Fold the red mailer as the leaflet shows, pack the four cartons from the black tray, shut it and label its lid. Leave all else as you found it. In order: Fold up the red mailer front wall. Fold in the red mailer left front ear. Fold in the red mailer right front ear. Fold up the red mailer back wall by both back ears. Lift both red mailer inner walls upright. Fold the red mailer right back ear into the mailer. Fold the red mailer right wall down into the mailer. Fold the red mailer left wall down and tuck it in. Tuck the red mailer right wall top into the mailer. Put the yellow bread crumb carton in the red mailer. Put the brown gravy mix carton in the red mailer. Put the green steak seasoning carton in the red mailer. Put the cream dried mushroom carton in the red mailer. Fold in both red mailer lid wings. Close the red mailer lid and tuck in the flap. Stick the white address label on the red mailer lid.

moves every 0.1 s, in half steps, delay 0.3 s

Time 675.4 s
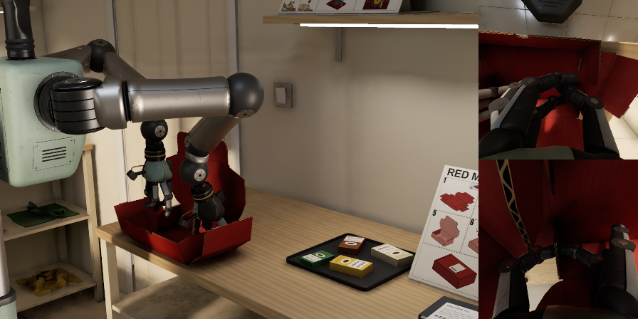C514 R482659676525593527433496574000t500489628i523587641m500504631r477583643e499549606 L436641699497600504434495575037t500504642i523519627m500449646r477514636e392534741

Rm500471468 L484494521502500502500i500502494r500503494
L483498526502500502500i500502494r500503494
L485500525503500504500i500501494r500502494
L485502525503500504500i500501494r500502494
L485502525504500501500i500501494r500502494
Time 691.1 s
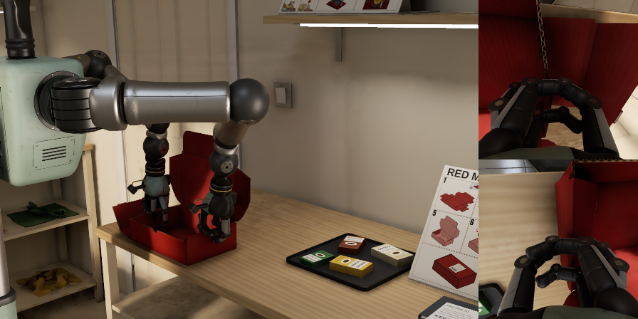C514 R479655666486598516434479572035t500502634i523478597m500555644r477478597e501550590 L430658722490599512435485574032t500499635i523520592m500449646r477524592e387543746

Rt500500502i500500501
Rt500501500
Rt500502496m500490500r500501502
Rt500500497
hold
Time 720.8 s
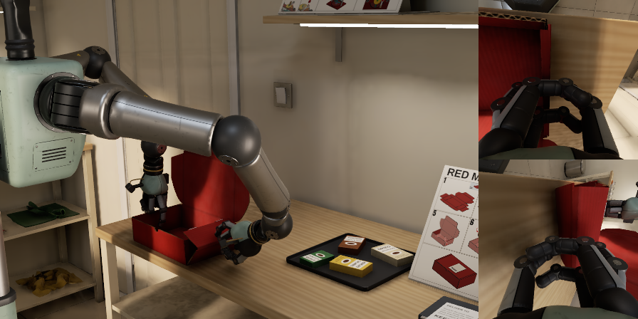C514 R486658655444553564466415540026t500501635i523478597m500546645r477478597e496564558 L429657720491599510435486575026t500499635i523520590m500454646r477524592e387540745

R498500502
hold
R491498508502500502500
R478498523505500503500
R468494533
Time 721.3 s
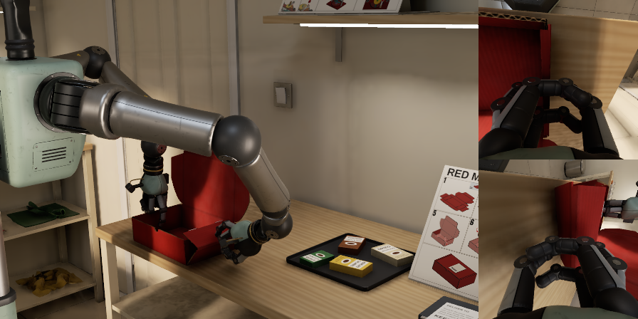C514 R486658655444552564466415540026t500501635i523478597m500545645r477478597e496564559 L429657720491599510435486575026t500499635i523520590m500454646r477524592e387540745

R468488535498500498500
R474484532490502492500
R478486525483500485500t500502497
R483488518475500478500t500501496
R488492512473500477500t500500497
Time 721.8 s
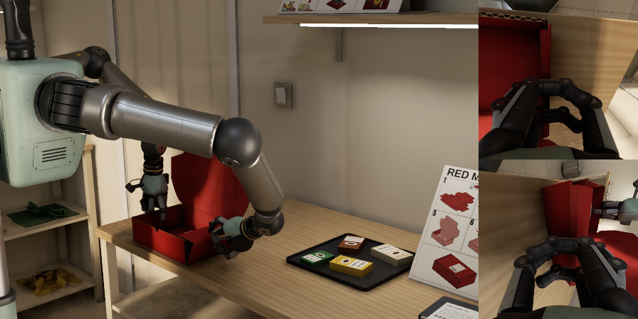C514 R479656663445555563464417542026t500501635i523478597m500545645r477478597e496565561 L429657720491599510435486575026t500499635i523520590m500454646r477524592e387540745

R491494508473500477500t500499497e512464532
R495496505473500477500t500500496e514468540
R497498505473500477500t500502495
R496500503471500477500t500504495
R494498503471498477500t500506496
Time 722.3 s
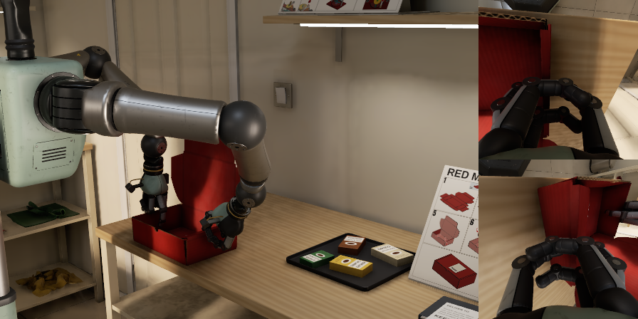C514 R478655665458577548450436559026t500501631i523478597m500544645r477478597e499556567 L429657720491599510435486575026t500499635i523520590m500454646r477524592e387540745

R494498503473498477500t500507495
R496498503473500475500t500506494
R498498502473500475500t500504495
R498496502478500480500
R498498500488500490500
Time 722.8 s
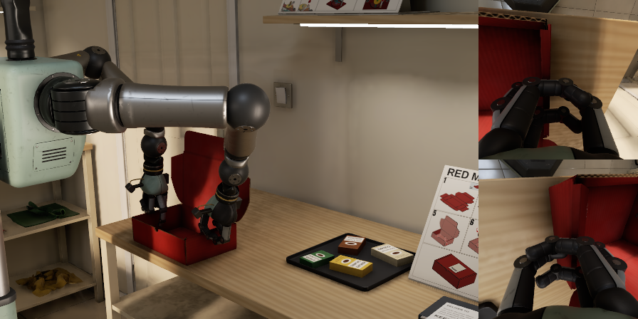C514 R478656665477594526439465571020t500507624i523478597m500545645r477478597e501550581 L429657720491599510435486575026t500499635i523520590m500454646r477524592e387540745

Rt500492511
Rt500487515
Rt500482517
Rt500489511
Rt500500502
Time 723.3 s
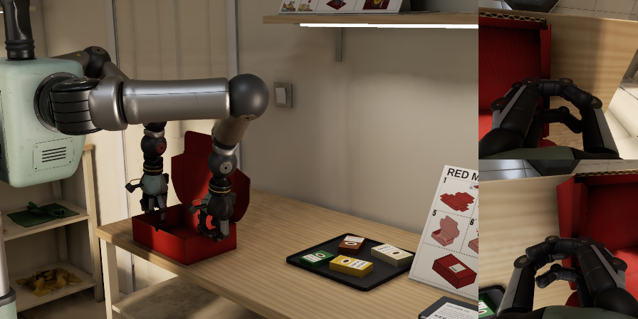C514 R478655664486598516436478574024t500503630i523478597m500545645r477478597e501548589 L429657720491599510435486575026t500499635i523520590m500454646r477524592e387540745

R498502500t500507498
Rt500508496
hold
Rt500503497
hold
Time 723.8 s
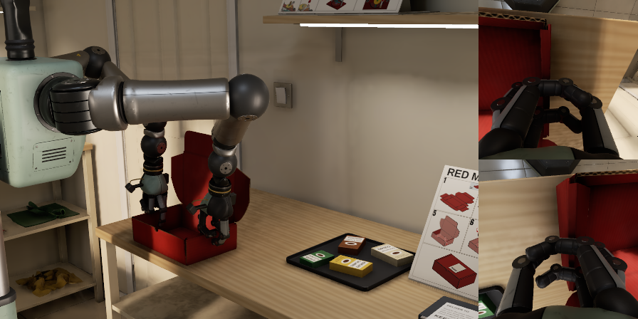C514 R478656665486598516436478574028t500499637i523478597m500545645r477478597e501548590 L429657720491599510435486575026t500499635i523520590m500454646r477524592e387540745

Rt500501499m500493502
Rm500487502
Rm500488501
hold
hold
hold
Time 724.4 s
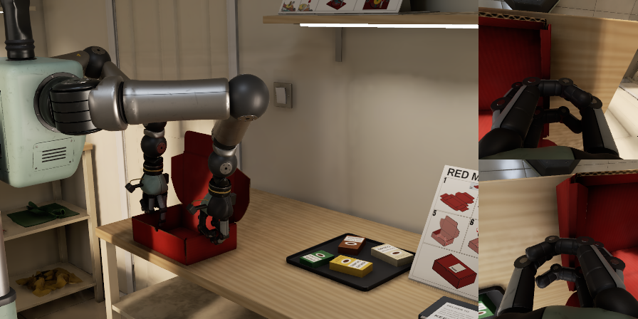C514 R478655665486598516436478574022t500501635i523478597m500541647r477478597e501548590 L429657720491599510435486575026t500499635i523520590m500454646r477524592e387540745

hold
hold
hold
hold
R496500501488500490500e497486545
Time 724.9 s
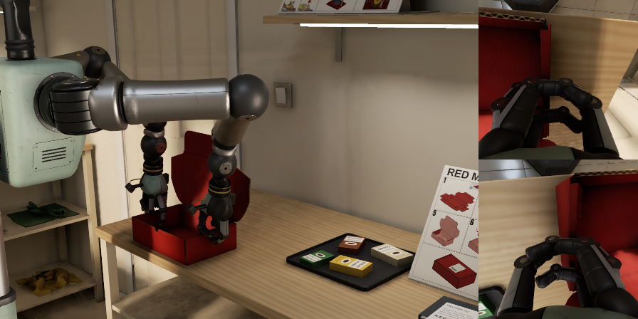C514 R478656665486598516436478574020t500501635i523478597m500539647r477478597e501548590 L429657720491599510435486575026t500499635i523520590m500454646r477524592e387540745

R494502503478500482500
R495506505475500478500
R494510503475500478500m500495500
R496510501475500478500i500501500m500494500r500501501
R496512501473500479500i500502502m500493500r500502503
R496512503473500479500i500503504m500493500r500503505
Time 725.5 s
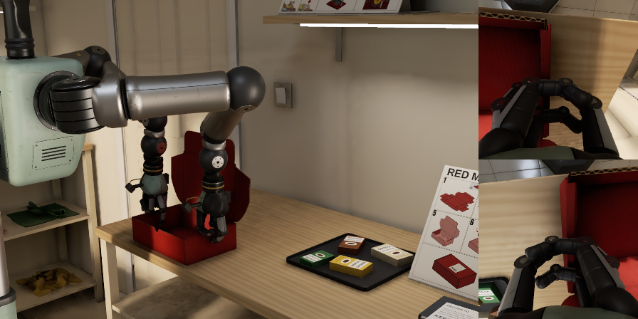C514 R477656665502600498435503576015t500501635i523477596m500534647r477477596e499544607 L429657720491599510435486575026t500499635i523520590m500454646r477524592e388540745

R496514503473500479500i500504508m500492500r500505509
R498514500481500485500t500501499i500506511r500506511
Rt500502496i500506512r500506512
R499518496495500497500
hold
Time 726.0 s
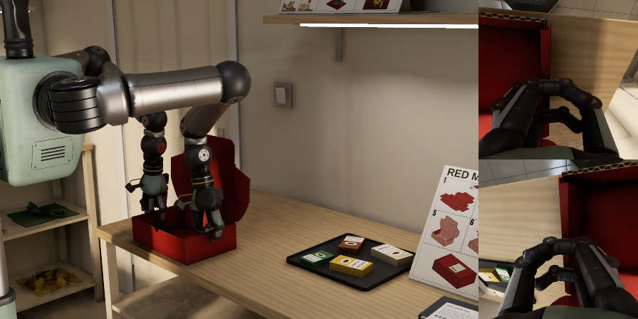C514 R477655666516597481437525573017t500501635i523477595m500535647r477477595e492544625 L429657720491599510435486575026t500499635i523520590m500454646r477524592e388540745

hold
R498510498t500503499i500501499r500501499
R498500498t500504497r500502498e494494511
R498498498500500500500t500506495i500501498r500502497
R498498498502500502500t500507493
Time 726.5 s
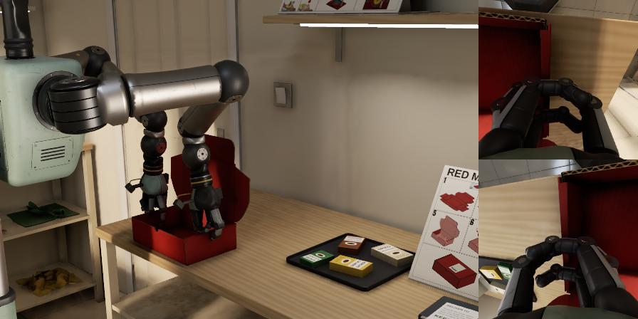C514 R477654665517597481437525573017t500501633i523478597m500536648r477478597e492543626 L429657720491599510435486575026t500499635i523520590m500454646r477524592e388540745

R498498498502500502500r500501501
Rt500507493i500499502r500500503
hold
Rt500499504r500499502
Ri500500501m500492499r500498502
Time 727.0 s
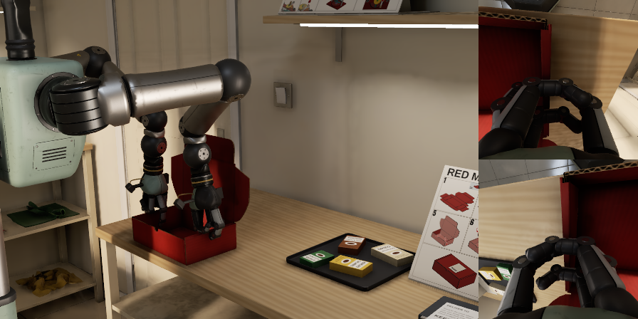C514 R477654665515597482436523574012t500503631i523478597m500533648r477479596e492542625 L429657720491599510435486575026t500499635i523520590m500454646r477524592e387540745

Rm500487500r500497502
hold
Rt500503497r500499500
Rt500502496r500501498
Rt500500497r500502498
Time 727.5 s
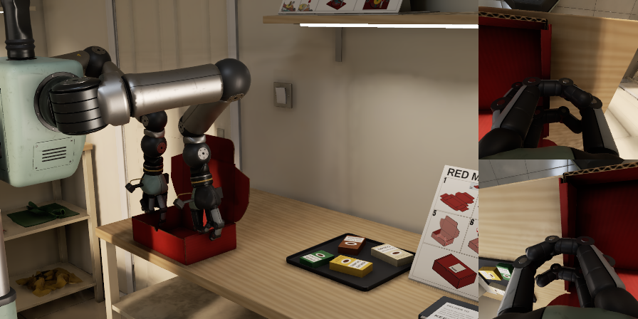C514 R477654666515597482436523574010t500501635i523478598m500528649r477477599e492542625 L429657720491599510435486575026t500499635i523520590m500454646r477524592e387540745

Rt500499497i500500499
hold
Rt500503500
Rt500507498
Rt500510496
Rt500511493
Rt500511491
Rt500508492
R498504500
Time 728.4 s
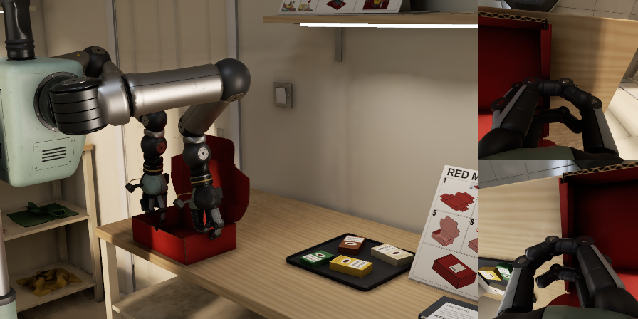C514 R477654665515597482437523574009t500503633i523478597m500530649r477478597e492542624 L429657720491599510435486575026t500499635i523520590m500454646r477524592e387540745

R498510500
R498512500t500497504i500500501r500500501
R498516500t500496504i500501502
R498518498496500499500t500497503i500501503r500501503
R500518498493500495500t500499500i500503505r500502505
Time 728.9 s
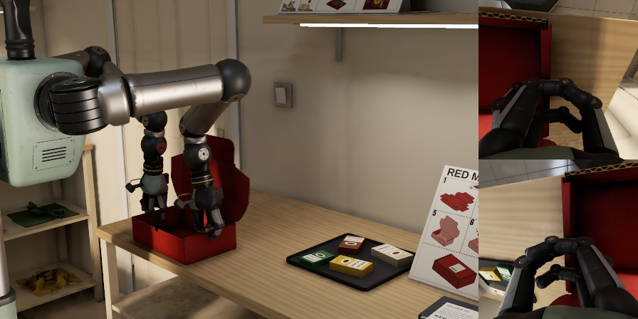C514 R477654665515597483436523574009t500503632i523478596m500530649r477478596e492543624 L429657720491599510435486575026t500499635i523520590m500454646r477524592e388540745

R502520498t500501496i500504507r500504508
R501522496493500495500i500506510r500506510
R501524496493500493500
R502526498491500494500
R500528498491502494500
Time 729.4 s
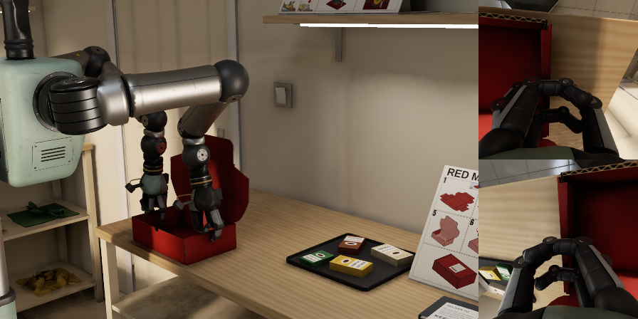C514 R477655666516597482437525573010t500500634i523477595m500528649r477476595e491543626 L429657720491599510435486575026t500499635i523520590m500454646r477524592e388540745

R499532496491502494500t500505501i500503505r500503504
Rt500507500i500505507r500505506
Rt500510498i500507510r500506509
R501530496t500511494i500506512r500506512
Rt500512491i500506513r500506513
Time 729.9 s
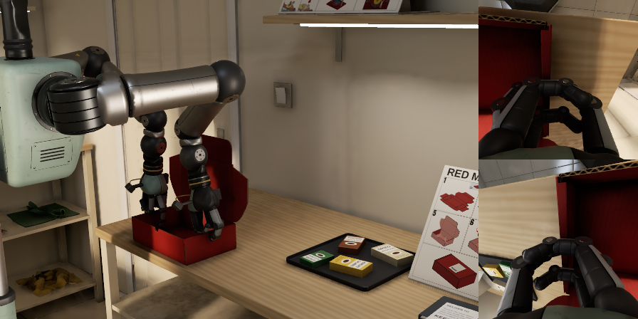C514 R477655666520596478438529572010t500501634i523476593m500529649r477476593e490544630 L429657720491599510435486575026t500499635i523520590m500454646r477524592e388540745

Rt500508493i500506513r500506513
R501534496
R501536496
hold
hold
hold
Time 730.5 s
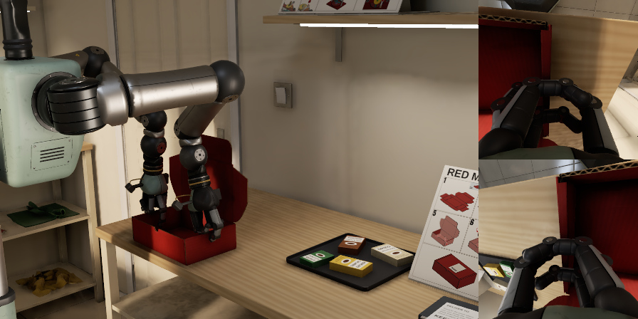C514 R477655666520596478438529572010t500502634i523476595m500530649r477476595e490544629 L428657720491599510435486575026t500499635i523520590m500454646r477524592e388541745

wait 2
R501528496
R501520496
R500514498
R500508498
R498506498t500498501i500502500r500502500
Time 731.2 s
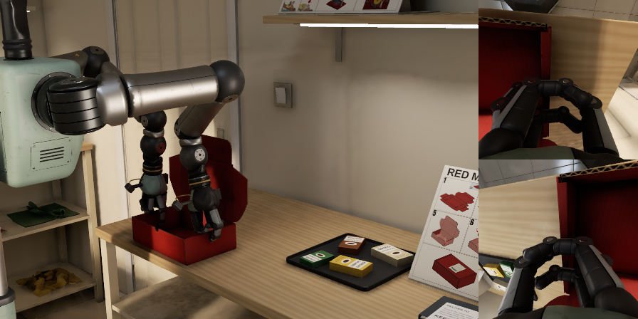C514 R477655665520596478438529572010t500503634i523477597m500531649r477477597e490544629 L428657720491599510435486575026t500499635i523520590m500454646r477524592e388541745

R498508500t500498500i500502498r500502498
Rt500497498i500502497r500502497
Rt500497497
Ri500502502r500501503
Rt500501496i500502506m500505500r500501507
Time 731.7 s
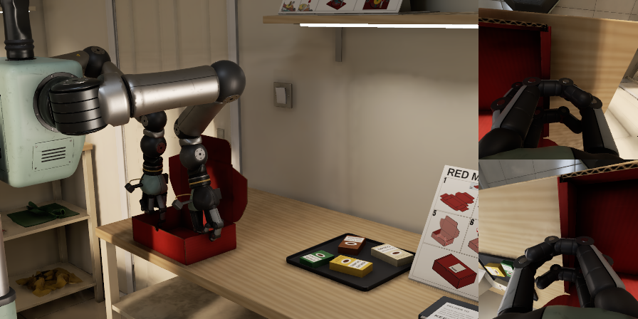C514 R477655666520595477438531572012t500500633i523478594m500530649r477479594e489544630 L428657720491599510435486575026t500499635i523520590m500454646r477524592e387540745

Rt500506494i500502509m500518500r500501509
Rt500510493i500502509m500520500r500502509
Rt500512493i500502508m500519499r500503509
Rt500513493i500501507m500506499r500503506
Rt500514490i500500504m500498500r500502503
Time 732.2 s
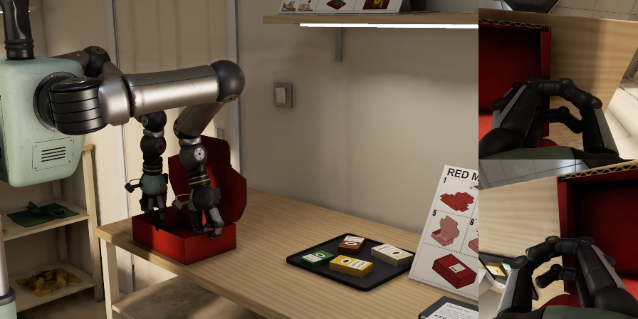C514 R477654665521595476438531572024t500501630i523479598m500543650r477478599e489544631 L428657720491599510435486575026t500499635i523520590m500454646r477524592e387540745

Ri500499500r500501499
hold
R496512501
Rt500496504i500501496m500498500r500498498
Rt500493505i500501494r500497497
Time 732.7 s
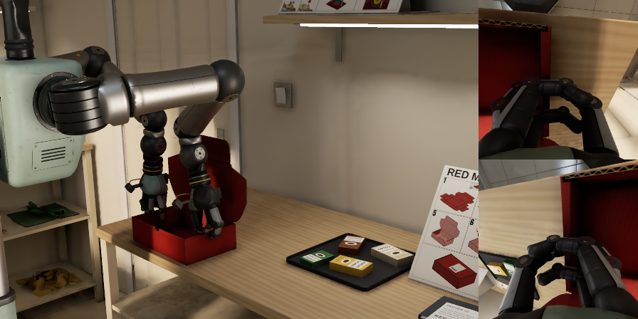C514 R478654665521595476438532572023t500505629i523478600m500547650r477479599e489543630 L428657720491599511435486575026t500499635i523520590m500454646r477524592e388540745

Rt500491505i500502495r500497496
Rt500493504i500502497
Rt500498502i500502502r500501502
Rt500502501i500502508r500504506
R500504498 L498508500
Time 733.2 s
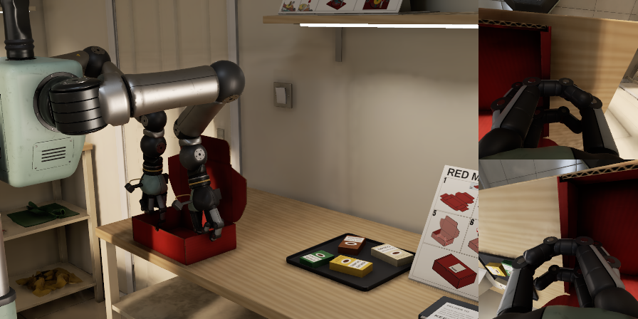C514 R477655665521595476438532572030t500497635i523479591m500545649r477476593e489544631 L428657720491599510435486575026t500499635i523520590m500454646r477524592e387540745

R503496493t500504500i500500505r500502504e500488500 L496500503
R508490488502500502500i500499505r500503504e502476491 L495492505
R508482490512500508500i500499504r500502503 L495476507497500496500
R503472493522500518500i500499500m500500499r500500501 L497460505492500491500
R499466496527500523500i500500498m500500498r500499499 L498454502488500488500
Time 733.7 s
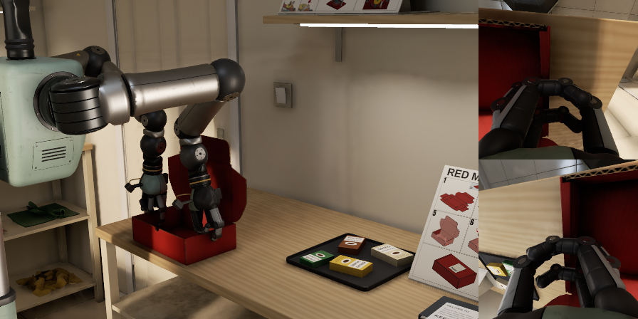C514 R478654664520595477438531572027t500501635i523479598m500545649r477479598e489541629 L428656721490599511435486575026t500499635i523520591m500454646r477524592e387540745

R501466496527500523500r500499498 L498456502485500487500e444476527
R503458495527500523500i500500498m500501498 L499456504483500485500
R504452497527500523500 L496460503480502483500
R500468498517500515500 L496474501486500489500
R498490498 L498492500495500497500
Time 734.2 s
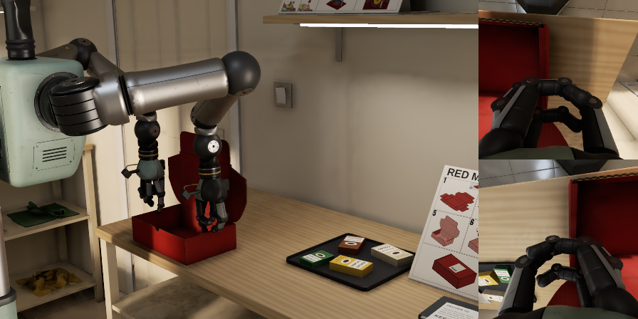C514 R479643664498600502435497576026t500502635i523478598m500545647r477479598e499536604 L428644722503600497435504576026t500499635i523520591m500454646r477524593e372533753

hold
hold
hold
hold
R497498494
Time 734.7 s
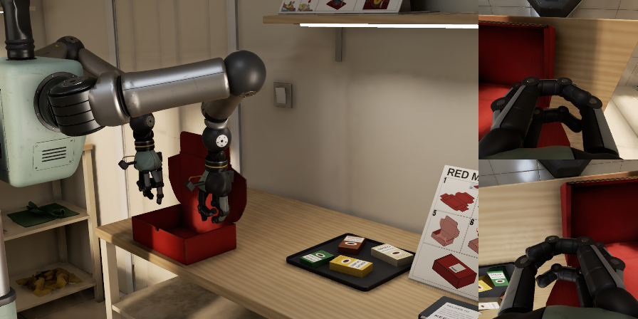C514 R479641664494600507435491575026t500502635i523478597m500546647r477479598e500536595 L428642723506600493435510576026t500499635i523520591m500454646r477524593e366533755

hold
hold
R498500498
R498500498
L498498498
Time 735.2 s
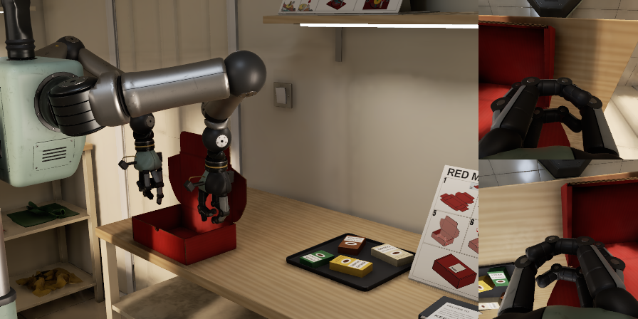C514 R479641663494600507435491575026t500502635i523478597m500546647r477479598e500536594 L428642723506600493435509576026t500499635i523520591m500454646r477524593e366533755

R500492469498500498500 L481488516502500502500
R501480420495500495500e501484441 L451470550505498505500
R502472384493500493500e497478411 L429458573507498507500
R500470374490500492500 L421454576510500508500
R499478402493498493500 L440464558507500507500
R501490455 L473484528
L496498509
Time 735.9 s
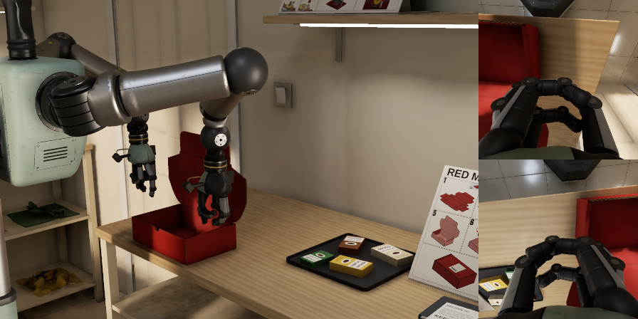C514 R480636642499600502435498576026t500502635i523478597m500546647r477479598e499532577 L415634736502600498434503575026t500499635i523520591m500454646r477524593e351527758

L503502504502500502500
hold
hold
L495496495500500500500
hold
